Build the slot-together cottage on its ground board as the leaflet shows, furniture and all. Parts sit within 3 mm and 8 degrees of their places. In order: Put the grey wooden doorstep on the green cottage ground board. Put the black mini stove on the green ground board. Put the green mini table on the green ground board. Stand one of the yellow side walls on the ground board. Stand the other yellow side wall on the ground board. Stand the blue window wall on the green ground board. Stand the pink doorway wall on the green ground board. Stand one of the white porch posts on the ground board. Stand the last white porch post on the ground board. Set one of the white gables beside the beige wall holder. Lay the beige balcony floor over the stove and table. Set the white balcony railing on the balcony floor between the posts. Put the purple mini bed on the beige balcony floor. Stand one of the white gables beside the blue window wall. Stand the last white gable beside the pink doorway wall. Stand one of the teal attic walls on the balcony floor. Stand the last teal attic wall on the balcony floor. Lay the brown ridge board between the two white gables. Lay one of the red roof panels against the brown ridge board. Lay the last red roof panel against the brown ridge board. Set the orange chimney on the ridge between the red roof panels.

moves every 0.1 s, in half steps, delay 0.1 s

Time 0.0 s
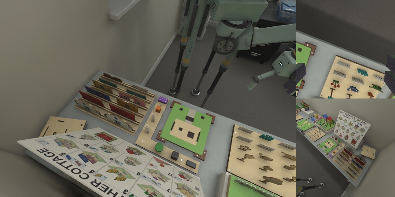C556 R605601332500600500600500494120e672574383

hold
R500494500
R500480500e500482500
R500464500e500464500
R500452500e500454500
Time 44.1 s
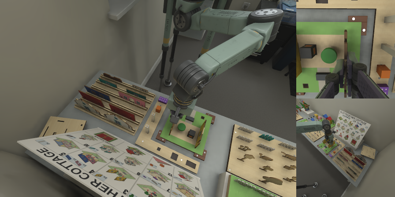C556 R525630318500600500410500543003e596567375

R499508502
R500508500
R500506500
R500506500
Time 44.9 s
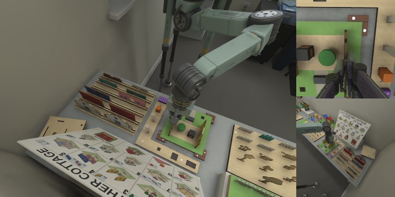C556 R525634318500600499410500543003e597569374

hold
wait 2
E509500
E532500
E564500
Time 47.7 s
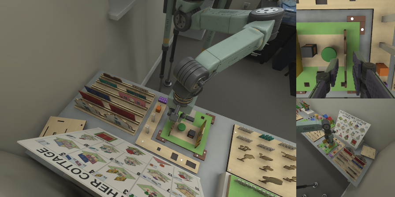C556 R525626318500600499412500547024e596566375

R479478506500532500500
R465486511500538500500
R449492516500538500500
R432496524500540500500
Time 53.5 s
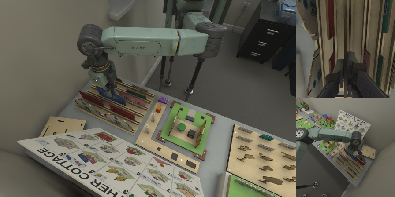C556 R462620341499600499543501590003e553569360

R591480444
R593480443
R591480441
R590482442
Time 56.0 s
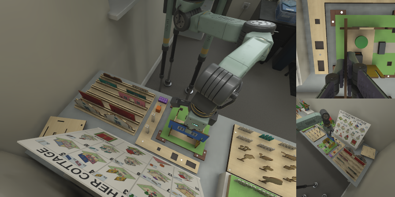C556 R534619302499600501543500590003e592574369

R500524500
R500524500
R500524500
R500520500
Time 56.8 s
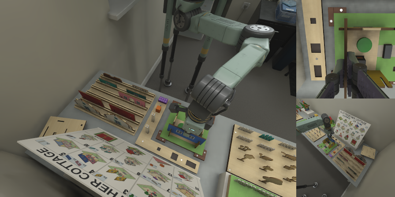C556 R534627302499600501543500590003e593578369

R501516502
R501520502
R500522500
R500522500
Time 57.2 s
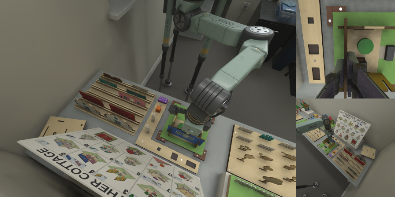C556 R534631302499600501543500590003e594580369

R500520500
R500516500
R500510500
hold
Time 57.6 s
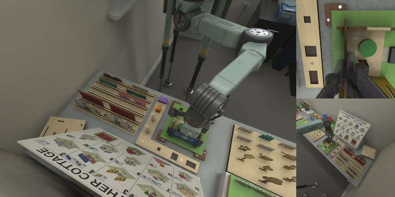C556 R534634302500600501543500590003e594582369

hold
R500504500500500500518
hold
hold
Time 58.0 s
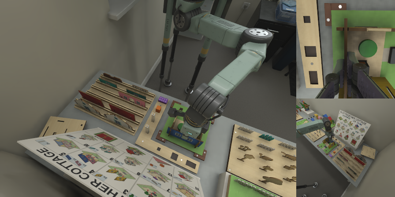C556 R534634302500600500543500590006e594582369

hold
hold
hold
R500490500
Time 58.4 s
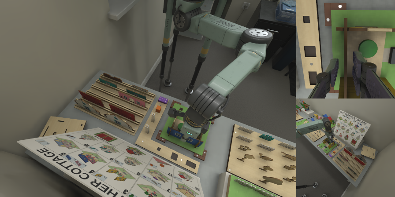C556 R534635302500600500543500590024e594582369

R500474500
R497460503
R492454506
R475458520
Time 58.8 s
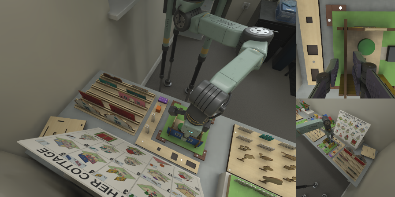C556 R533629303500600500543500590024e593578369

R450466543
R430478563
R421490567
R415502570e476500486
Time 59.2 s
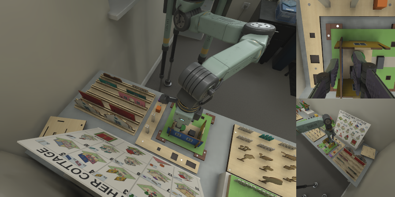C556 R523623312500600500543500590024e591575369

R412506569
R412506566
R415504564
R414502565
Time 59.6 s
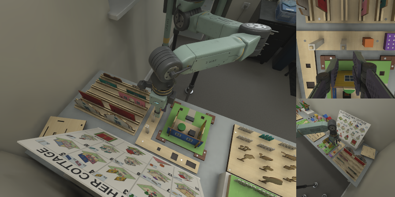C556 R504624326500600500543500590024e584574365

R416502568
R419504569
R423506568
R434506559
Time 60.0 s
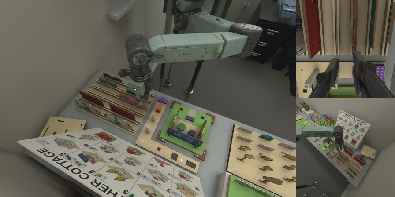C556 R487624340500600500543500590024e573572362

R452506542
R472510526
R488516510
R497516503
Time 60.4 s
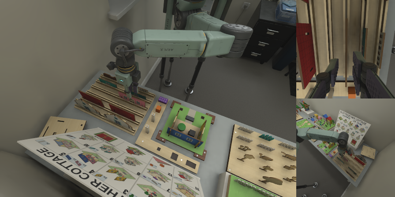C556 R478626348500600500543500590024e567572361

R500510500
hold
hold
hold
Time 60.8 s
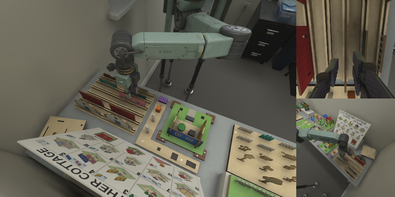C556 R478628348500600500543500590024e568573361

R502516499
R502532499
R502538499
R500530500
R500518500
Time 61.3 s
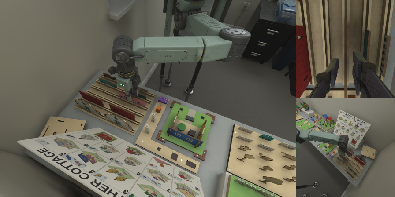C556 R478634348500600500543500590024e568576360

hold
hold
hold
R500500500500500500476
hold
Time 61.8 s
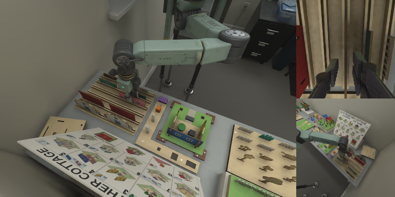C556 R478635348500600500543500590024e568576360

hold
hold
hold
hold
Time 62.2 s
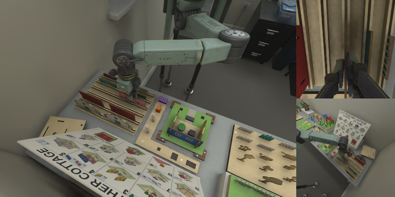C556 R478635348500600500543500590004e568576360

hold
hold
hold
hold
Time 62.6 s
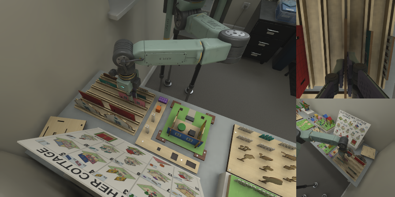C556 R478635348500600500543500590004e568576360

R500488500
R500472500
R512452496
R530438486
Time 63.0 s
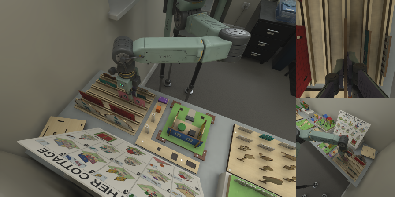C556 R479630348500600500543500590003e569574361

R555434476
R579440467
R595452458
R601460456
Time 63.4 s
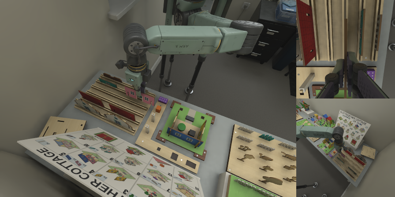C556 R494618341499600500543500590003e581570365

R602470458
R605478458
R607486457
R607492457
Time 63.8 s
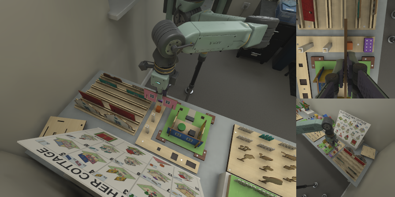C556 R515613333499600501543500590003e595570373

R607496454
R605500455e549498538
R594502460e539482538
R576502469e530488530
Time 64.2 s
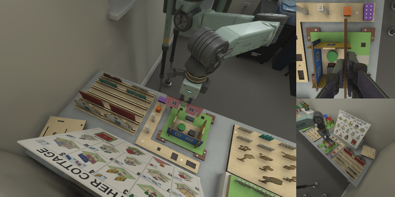C556 R537612324499600501543500590003e605570380

R546506481e515496516
R521516491e511508507
R506516495
hold
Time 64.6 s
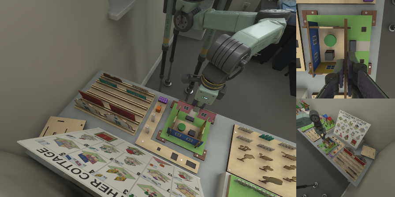C556 R543615321500600500543500590003e608571382

R498502501
hold
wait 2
R500504500
R500510500
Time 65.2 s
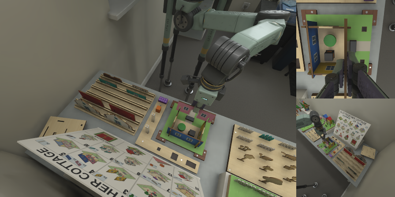C556 R543615321500600500543500590003e608571382

R500514500
R500514500
R500516500
R500520500498500501500
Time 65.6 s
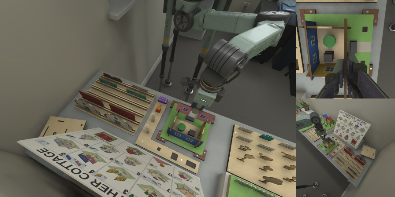C556 R543618321500600500543500590003e608572382

R500524500
R500526500
R500524500
R500520500
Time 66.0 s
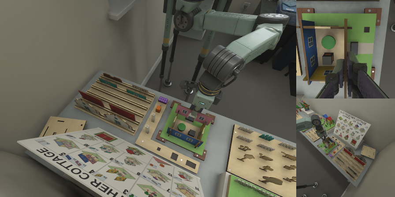C556 R543623321499600500543501590003e609575382

R499514498
R499512498
R500514500
R500514500
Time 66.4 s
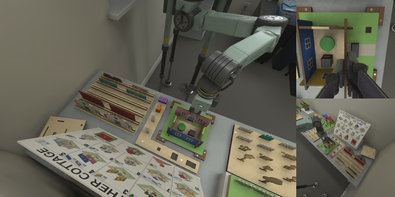C556 R543626321499600500543501590003e610576382

R500518500
R498520501
R498520501
R500520500
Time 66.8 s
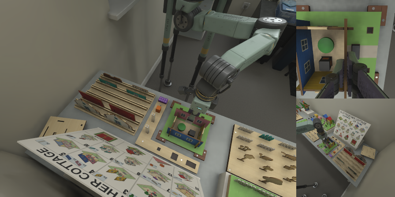C556 R543630321499600500543500590003e610578382

R500520500
R500518500
R500510500
hold
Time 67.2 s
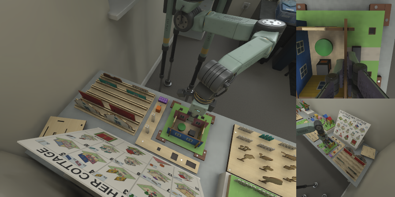C556 R543634321499600500543501590004e610580382

hold
R500502500500500500522
hold
hold
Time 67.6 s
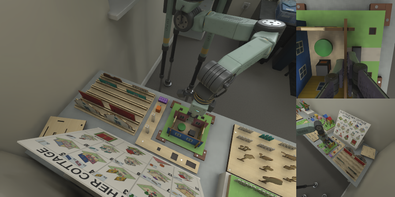C556 R543634321499600500543501590010e610580382

hold
hold
hold
R500490500
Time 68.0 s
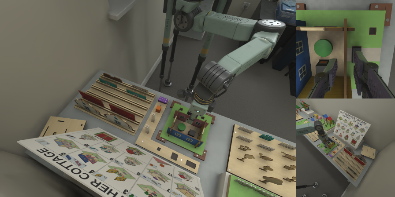C556 R543634321499600500543501590028e610580382

R502474499
R497464500
R490464498
R467468491
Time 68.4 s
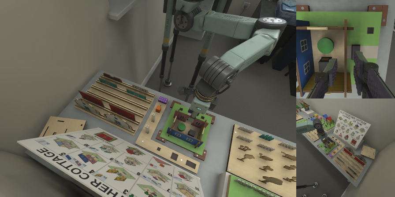C556 R542628321499600500543501590028e609577382

R438474484
R412480481
R403488479
R401490477
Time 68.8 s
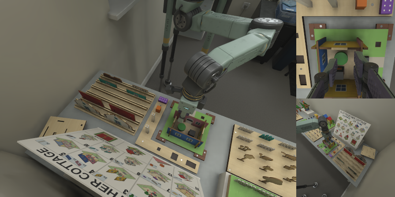C556 R526623317499600500543500590028e597574373

R399488477500500500500
R399490477
R403494479
R419500483499500498500
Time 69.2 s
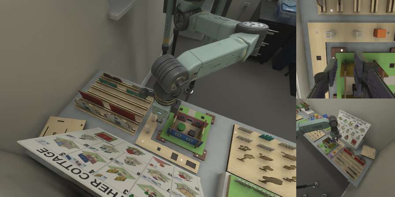C556 R506621312500600501543499590028e579573364

R439504488
R462512495
R486518499
R497518500
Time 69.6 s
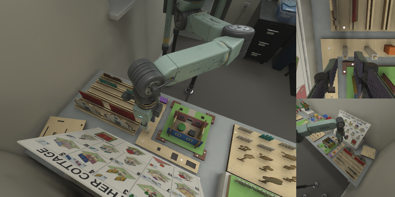C556 R497623311501600500543499590028e570573361

hold
hold
hold
R500510500
R501524502
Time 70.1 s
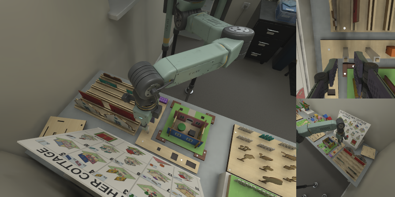C556 R497625311500600500543500590028e571574361

R501536502
R500540500
R500532500
R500522500
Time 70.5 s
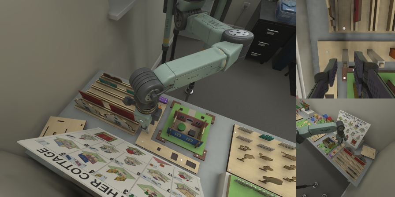C556 R497632311500600500543500590028e572578360

R502512499
R500504500
R500500500
hold
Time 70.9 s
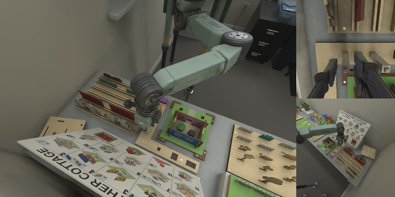C556 R497634311500600500543500590028e572579360

R500500500498500501472
hold
hold
hold
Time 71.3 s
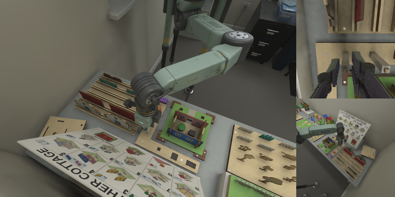C556 R497634311500600500543501590013e573579360

hold
hold
hold
hold
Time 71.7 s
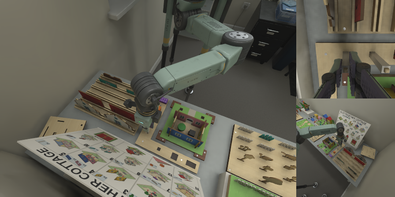C556 R497634311500600500543501590011e573579360

R500496500
R503482500
R507464502
R530448512
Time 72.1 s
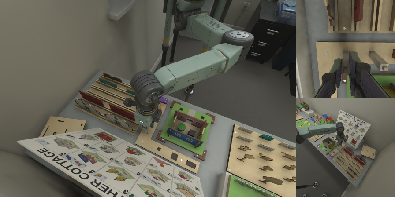C556 R497631311500600499543501590011e573577361

R557440523
R578440529
R586442533
R587446534
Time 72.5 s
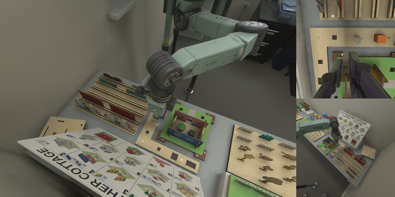C556 R512618317499600499543501590011e586571368

R590448538
R596466535
R602486533
R605510528
